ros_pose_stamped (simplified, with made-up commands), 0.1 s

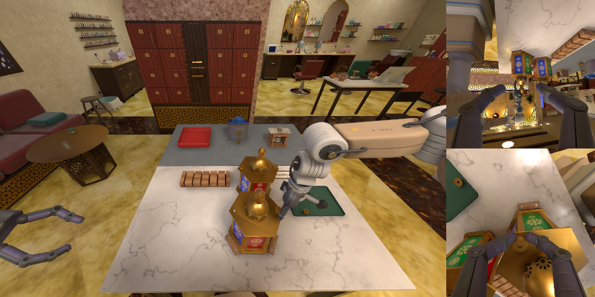R 337 -264 194, 1 5 -100, -68 73 3, 14, tips 0 -15 146, 0 15 147. L 304 328 320, 9 -82 -57, 99 11 0, 49, tips 0 33 146, 0 -32 147. Base. Camera 100 -11 701, 77 -12 -63, -15 -99 0
right_pose: {position: {x: 0.3371, y: -0.2640, z: 0.1936}, orientation: {x: -0.366, y: 0.930, z: 0.021, w: 0.012}}
right_gripper: {position: 0.0141}
right_thumb: {thumb_x: 0.0000, thumb_y: -0.0153, thumb_z: 0.1459}
right_index: {index_x: 0.0000, index_y: 0.0154, index_z: 0.1466}
left_pose: {position: {x: 0.3037, y: 0.3279, z: 0.3198}, orientation: {x: 0.590, y: 0.661, z: -0.309, w: 0.346}}
left_gripper: {position: 0.0487}
left_thumb: {thumb_x: 0.0000, thumb_y: 0.0330, thumb_z: 0.1461}
left_index: {index_x: 0.0000, index_y: -0.0323, index_z: 0.1468}
base: {forward: 0.0000, left: 0.0000, turn_left: 0.000}

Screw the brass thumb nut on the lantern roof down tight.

right_pose: {position: {x: 0.3372, y: -0.2641, z: 0.1928}, orientation: {x: -0.362, y: 0.932, z: 0.022, w: 0.009}}
right_gripper: {position: 0.0147}
right_thumb: {thumb_x: 0.0000, thumb_y: -0.0156, thumb_z: 0.1460}
right_index: {index_x: 0.0000, index_y: 0.0160, index_z: 0.1468}
left_pose: {position: {x: 0.3036, y: 0.3278, z: 0.3197}, orientation: {x: 0.591, y: 0.661, z: -0.309, w: 0.345}}
left_gripper: {position: 0.0495}
left_thumb: {thumb_x: 0.0000, thumb_y: 0.0334, thumb_z: 0.1456}
left_index: {index_x: 0.0000, index_y: -0.0334, index_z: 0.1464}
